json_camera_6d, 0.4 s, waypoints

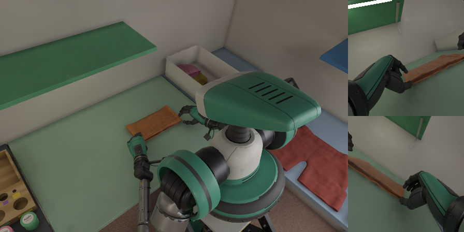R 46 11 1348, -67 18 72, -49 -84 -24, 27, tips 15 26 124, 21 68 125, 4 68 125, -12 68 122, -28 70 109. L -153 113 1226, -6 -10 99, 32 94 11, 14, tips 15 -26 124, 15 -67 125, 6 -43 75, -10 -40 66, -21 -39 60. Base. Camera 1015, 9 -68 -72
{"right": {"position": [0.046, 0.011, 1.348], "rotation": [-0.560, 0.518, -0.646, -0.491, -0.836, -0.244], "gripper": 0.027, "thumb": [0.015, 0.026, 0.124], "index": [0.021, 0.068, 0.125], "middle": [0.004, 0.068, 0.125], "ring": [-0.012, 0.068, 0.122], "little": [-0.028, 0.070, 0.109]}, "left": {"position": [-0.153, 0.113, 1.226], "rotation": [0.946, -0.322, 0.028, 0.317, 0.941, 0.114], "gripper": 0.014, "thumb": [0.015, -0.026, 0.124], "index": [0.015, -0.067, 0.125], "middle": [0.006, -0.043, 0.075], "ring": [-0.010, -0.040, 0.066], "little": [-0.021, -0.039, 0.060]}, "base": [0.000, 0.000, 0.000]}

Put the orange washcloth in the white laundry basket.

{"right": {"position": [0.057, 0.016, 1.341], "rotation": [-0.559, 0.518, -0.647, -0.492, -0.836, -0.244], "gripper": 0.032, "thumb": [0.015, 0.024, 0.124], "index": [0.021, 0.070, 0.125], "middle": [0.004, 0.070, 0.125], "ring": [-0.012, 0.071, 0.122], "little": [-0.028, 0.073, 0.109]}, "left": {"position": [-0.146, 0.120, 1.216], "rotation": [0.946, -0.322, 0.029, 0.317, 0.941, 0.115], "gripper": 0.019, "thumb": [0.016, -0.023, 0.124], "index": [0.015, -0.070, 0.125], "middle": [0.006, -0.043, 0.074], "ring": [-0.010, -0.041, 0.066], "little": [-0.021, -0.039, 0.059]}, "base": [0.000, 0.000, 0.000]}
